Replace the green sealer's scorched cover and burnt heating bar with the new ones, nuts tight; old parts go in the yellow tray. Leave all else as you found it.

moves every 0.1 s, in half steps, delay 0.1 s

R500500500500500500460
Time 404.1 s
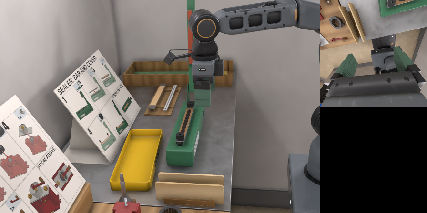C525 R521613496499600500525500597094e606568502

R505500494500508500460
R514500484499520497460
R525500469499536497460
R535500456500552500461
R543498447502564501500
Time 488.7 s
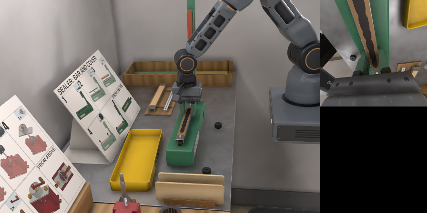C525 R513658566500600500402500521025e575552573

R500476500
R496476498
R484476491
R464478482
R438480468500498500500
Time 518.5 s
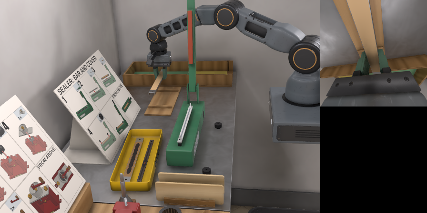C525 R491657659500600500402500521025e560583616

R617484508
R628498509
R631498510
R632498509
R628500503500500500500
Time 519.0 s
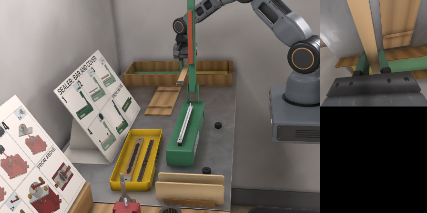C525 R522652661500600500402500521025e578560614

R618500485
R602500462
R573498430
R543498403
R508500385
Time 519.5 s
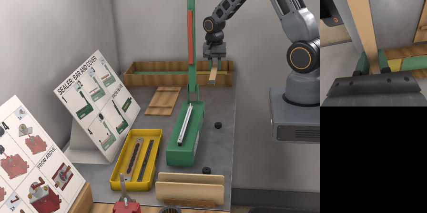C525 R551652651499600501402499521025e596545602

R486500375
R474500372
R472500371
R470500371498502499500
R468500370
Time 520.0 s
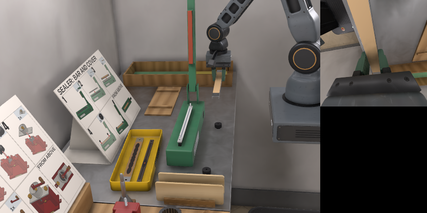C525 R548652621500600501402500521025e598541590

R468500370
R468498372
R462500374
R452500378
R433500391
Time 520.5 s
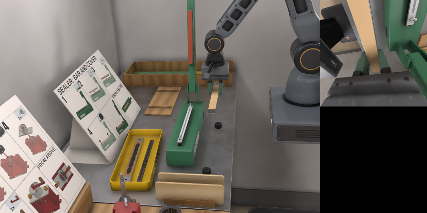C525 R540652587500600501402500522025e597541580

R416500408
R409502435
R408506461
R426514480
R449522486
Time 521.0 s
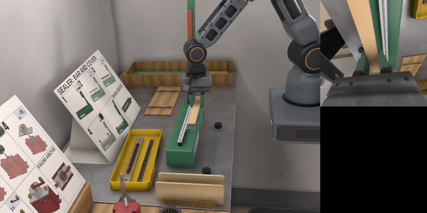C525 R517653566501600500402500522025e579549573

R473520492
R488512497
R496510500
R500510500
hold
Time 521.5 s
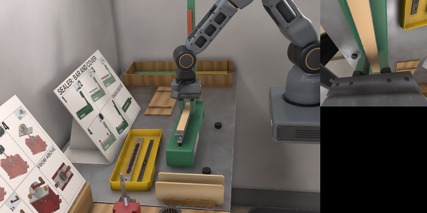C525 R512656565500600500402500522025e575551572

hold
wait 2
R500500500
R500504500
R500508500
R500510500
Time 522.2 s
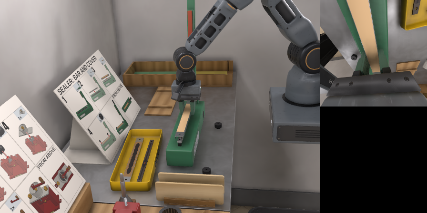C525 R512658565500600500402500522025e575552572

R500510500
R500510500
R500510500
R500510500
R500510500
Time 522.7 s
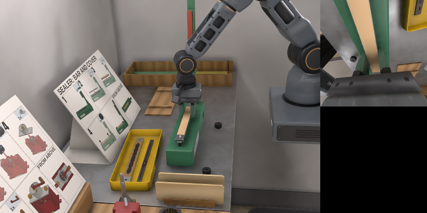C525 R512660565500600500402500522025e573553572

R500510500
R500510500
R500508500
R500500500
hold
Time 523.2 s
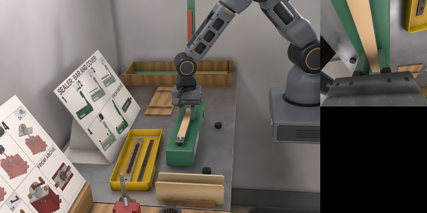C525 R512662565500600500402500522025e572554572

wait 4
R499500502500500500519
hold
hold
R500500500
hold
